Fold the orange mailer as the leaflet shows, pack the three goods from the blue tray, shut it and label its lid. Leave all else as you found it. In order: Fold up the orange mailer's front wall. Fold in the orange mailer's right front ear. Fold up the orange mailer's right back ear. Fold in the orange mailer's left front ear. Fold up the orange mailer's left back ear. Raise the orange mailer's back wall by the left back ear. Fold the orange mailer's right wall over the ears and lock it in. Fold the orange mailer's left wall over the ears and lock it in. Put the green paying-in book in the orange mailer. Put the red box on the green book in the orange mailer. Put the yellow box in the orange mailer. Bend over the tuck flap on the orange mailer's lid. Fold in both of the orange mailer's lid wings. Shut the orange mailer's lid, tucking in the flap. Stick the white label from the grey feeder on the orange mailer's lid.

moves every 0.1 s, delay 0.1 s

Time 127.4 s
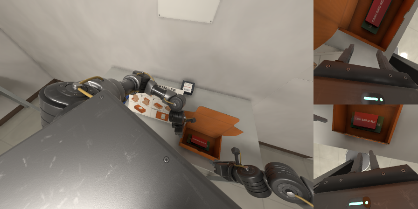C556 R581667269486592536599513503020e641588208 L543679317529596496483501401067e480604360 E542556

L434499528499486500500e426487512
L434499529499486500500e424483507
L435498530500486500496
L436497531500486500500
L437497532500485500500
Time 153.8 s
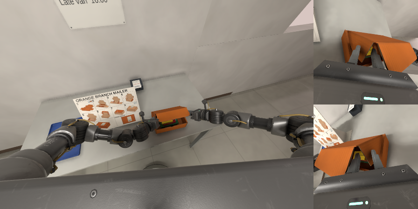C554 R554667357434556550575541552033e641592289 L504667346541556572589459482033e409616300 E496554

R501499498 L499499498
R506495495 L496495493e496497501
R511491491 L494491488
R514489490 L492488485
R513484490500499500500 L489487491498501499500e486489503
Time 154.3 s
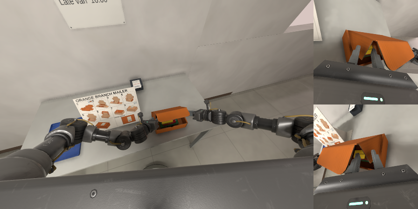C554 R557665354433556549574542553033e643590287 L502665342541555572589458481033e408615300 E496554

R515472492 L480484505494502497500e469471510
R517462494499499499467 L471481520490502495467e457457512
R503464488497499499500 L475485530486503493500e465450518
R484471479497498499500 L485493537482505491500e482451523
R469478471496497499500 L496500542478506489500e499459525
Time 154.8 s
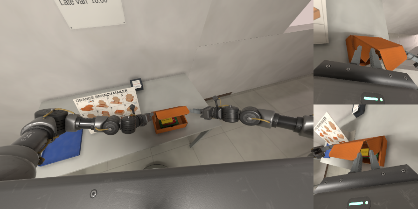C554 R562650349433558547574542553015e651579281 L493657349549561562584449484017e394601305 E496554

R461483467496497498500 L508508547474506488500
R453487466496498499500 L521514546473506488500
R447492468496498499500 L534520538476505490500
R449497474 L540524525483504492500
R457502483 L538522515491502495500
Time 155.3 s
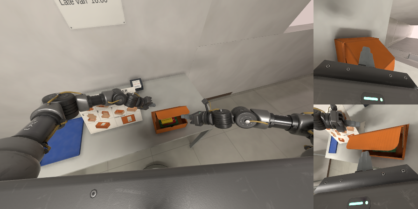C554 R539643333433562541573544553000e647582286 L502664370566569529572430502000e405591317 E496554

R468504489499499500500 L528517508
R484502495e488507512 L514507503
R495501498e496499506
Re500499501 L499500500
Le500496502
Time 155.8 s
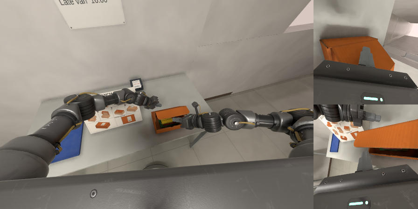C554 R528644329433563539572544553000e639589295 L512669373569569524570428505000e421595319 E496554

R500500500
hold
hold
R499501504 L500502497
R498504511500499500500 L500506492
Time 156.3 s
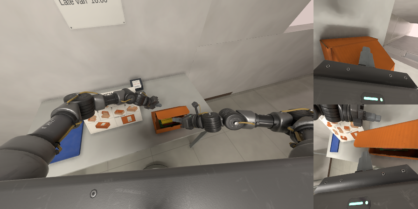C554 R528644329433563539572544553000e639589294 L512669373569569525570428505000e421594320 E496554

R497506516 L501508488500499500500
R497506516500498500500 L501509488500498500500
R498513508501499500500 L501507491
R501523497 L501505493
R503531490502500500500 L501503494
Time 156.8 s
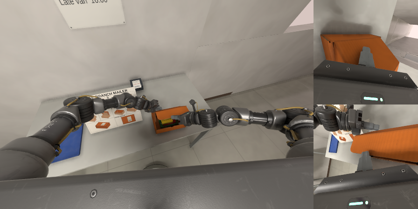C554 R527649335432563539571544555000e637590297 L512673368568568526570428506000e419597318 E496554

R502532491 L502503494
R501531495502500500500 L502503495
R500529499502500501500e494515493 L501503496
R500526501 L501503496
R500523503501500500500 L501503497
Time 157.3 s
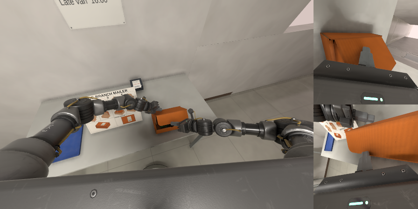C554 R528665332431561540571543556000e635600291 L513675367568568526570428506000e419599317 E496554

R499520504501501500500 L501503497
R499518505501501500500 L501503497
R499516505 L501502497
R499513506501500500500 L501502498
R499512507 L501502498
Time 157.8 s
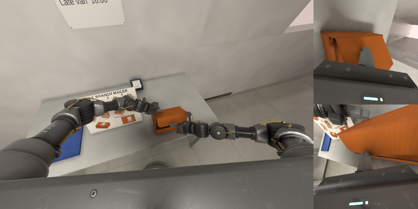C554 R528674334431560541571542557000e632605290 L513676366568569526570429506000e419600316 E496554

R499510507 L501502498
R498509508
R498508508 L501502498
R499508507
R499507505 L501502498
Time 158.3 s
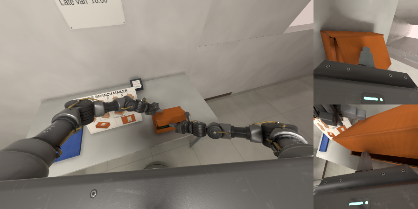C554 R527679337431560541570542557000e629608290 L513676365568569526570429506000e419600316 E496554

R499506505501500500500
R499506505 L501501498
R499506504501501500500 L501502498
R500506503
R500507502 L500502499
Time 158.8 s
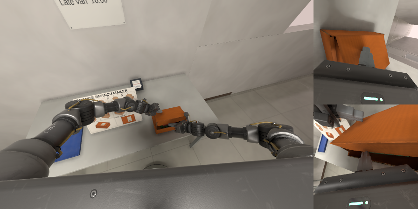C554 R527682339431559542571542557000e627610291 L513677364568568526570428506000e419601316 E496554

R500508502 L500502499
R500508501 L500502499
R500507501 L500502498
R500505501 L500502499
hold
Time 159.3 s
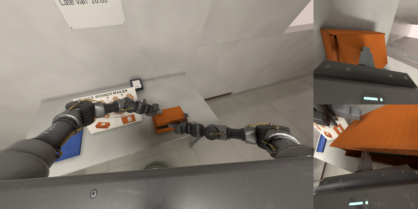C554 R526685339431559542571542557000e625612290 L513678364568568526570428506000e419602315 E496554

hold
R501499497e502497502 L500502499
R502496492 L501504498
R503494489 L501506498
R503494486 L501506497
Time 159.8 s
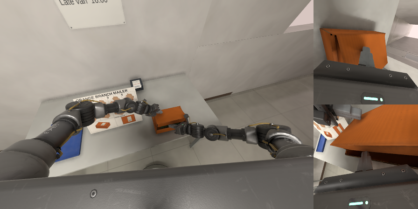C554 R527684337431559543571541557000e626611290 L514678364568568526569428506000e419602315 E496554

R504492482 L501507497
R507488479 L500508497
R517478483497502500500 L499510499
R528472490494505499500 L499510499
R536472502492507499500 L499509499
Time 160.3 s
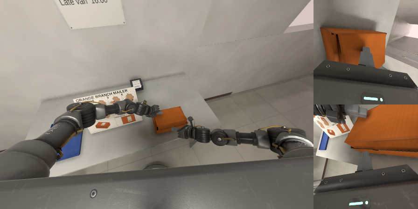C554 R532677329433560542572542555000e633607286 L514680363569568526569428506000e419603315 E496554

R539478511492507499500 L499509499
R542484520492508499500 L499510500
R542488524491508498500e517468502 L499510500
R542490526491507499500e514470503 L499509500
R541491527492507499500e512473501 L499508500
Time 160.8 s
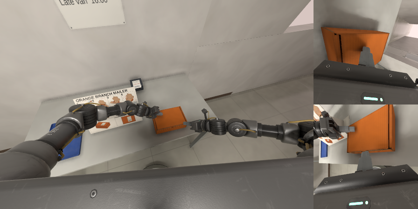C554 R553667336440568542580547538000e645591283 L514683362569568526569428506000e421605314 E496554

R541492526492507499500 L499507500
R541491526492507498500
R534492522493506499500
R524495516495505499500
R513498509
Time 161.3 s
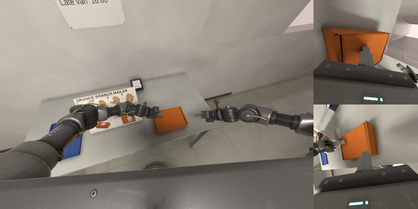C554 R572663348445574539584550522000e649580283 L514684362569568526569428506000e421606314 E496554

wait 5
R500501501
hold
hold
hold
L497485496e489489505
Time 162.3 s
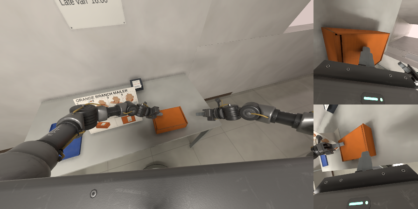C554 R575663349447575539584550520000e650579283 L514684362569568526569428506000e421606314 E496554

L493467490500499502500e475480507
R500500501 L484465478503495505500
L474478464506491509500
L468487457508487511500
L467490456509486512500e473504485
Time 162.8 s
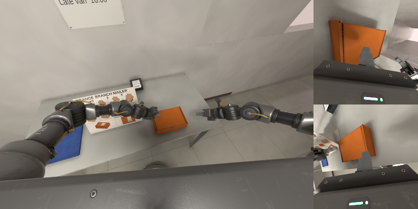C554 R574663349446575539584550520000e650579283 L508673353562572533574433508000e408600312 E496554

L468492456509486513500e481507485
L469492457509486513500e487511485
L475494465507488510500e492512487
L481496473505491508500e497508493
L489498486e500503497
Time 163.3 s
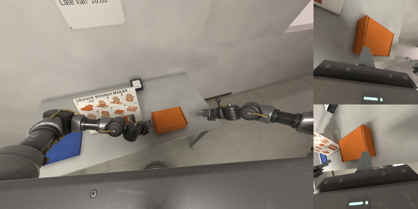C554 R574663349446575539584550520000e650579283 L492668332536575555583447518000e398604305 E496554

L496500495
hold
hold
L500500500
B502500503
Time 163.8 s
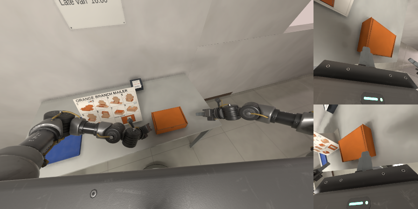C554 R575663349447575539584550520000e650579283 L489668328531575558584450520000e398605304 E496554

B507500513
B515500526
R498501503 B522501537
R497502504 L497502504 B529501547
B535501556
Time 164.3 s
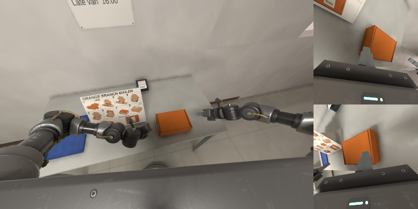C553 R574663349446575539584550520000e649579284 L489668329531575559584450520000e398605306 E496554

B538502562
R499500500 B540502570
R498499500 B541502572
B541502572
L499500500500499500500 B539502570
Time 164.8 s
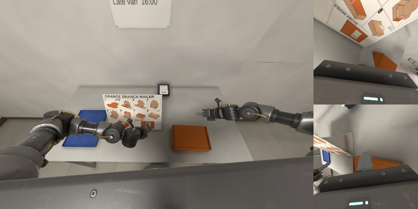C554 R574663349446575539584550520000e649579283 L489668329531575559584450520000e397605304 E496554

B535502564
B530502555
B524501543
B518501530
R502499497 B510500517
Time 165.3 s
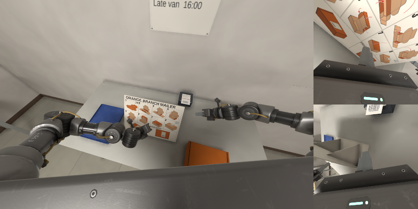C554 R574663349447575539584550520000e650579283 L489668328531575559584450521000e398605303 E496554

R503499497 L502499498
L502499498
L501499498501501500500
hold
L499501502500500500500
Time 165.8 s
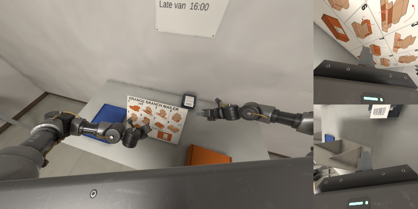C554 R574663349447575539584550520000e649579284 L489668329531575559584450520000e398605305 E496554

hold
L500500500
R501500499
hold
hold
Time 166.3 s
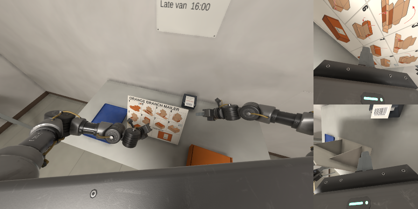C554 R574663349447575539584550520000e650579283 L489668329531575559584450520000e398605305 E496554

hold
R502503506510494492500
R505506511521487484500
R506507514526484480500
R507505515526484480500
